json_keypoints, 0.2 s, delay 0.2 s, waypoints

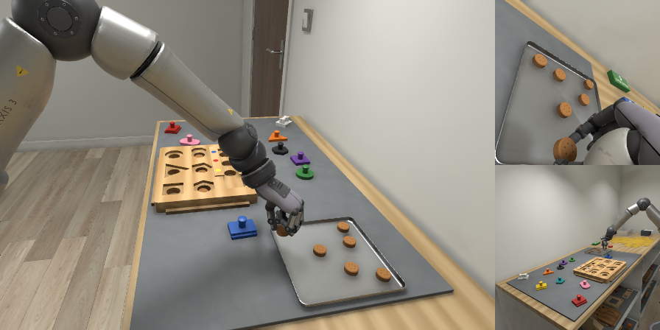R 408 -509 863, 0 0 -100, -1 -100 0, 12, tips 13 22 104, 13 56 105, 6 37 57, -8 34 51. Base. Camera -35 -614 1250, 81 34 -48, 41 -91 3
{"arm": {"points": [407.6, -508.6, 982.9, 407.7, -492.7, 862.9, 407.4, -524.5, 862.9], "thumb": [12.5, 21.9, 104.2], "index": [12.8, 55.8, 105.2], "middle": [5.6, 36.8, 57.3], "ring": [-8.1, 33.9, 50.7]}, "base": [0.0, 0.0, 0.000]}

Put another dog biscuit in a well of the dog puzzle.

{"arm": {"points": [424.8, -394.1, 985.4, 425.6, -383.8, 865.5, 425.4, -403.8, 865.4], "thumb": [13.4, 29.3, 102.3], "index": [13.7, 48.4, 103.4], "middle": [5.6, 36.8, 56.2], "ring": [-8.1, 34.4, 49.0]}, "base": [0.0, -0.3, 0.001]}
